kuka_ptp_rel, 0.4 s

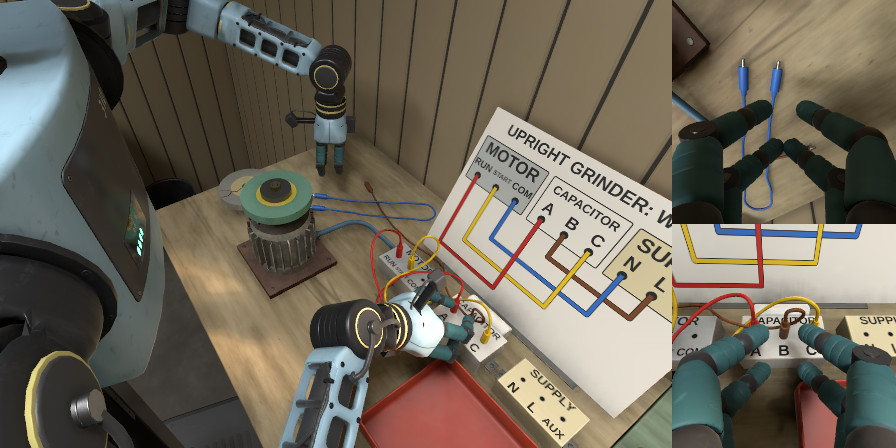R joints 6 30 -49 118 -17 -60 139, 480 -79 895, 80 14 -58, 22 -97 6, 22, tips 19 -19 131, 19 19 131, -19 20 131, -19 -20 131. L joints 75 70 -97 102 81 -71 -79, 433 352 887, -3 1 -100, 39 92 0, 18, tips 19 17 131, 19 -17 131, -19 -7 131, -19 7 130. Torso joints 764. Base. Camera 216 -342 1453, 22 66 -72, 95 -33 -2

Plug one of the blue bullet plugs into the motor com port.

R: GRIP(22.5)
L: PTP_REL {A1 -2.06, A2 -1.24, A3 -1.27, A4 -0.31, A5 -2.14, A6 2.37, A7 -4.05}
L: GRIP(17.4)
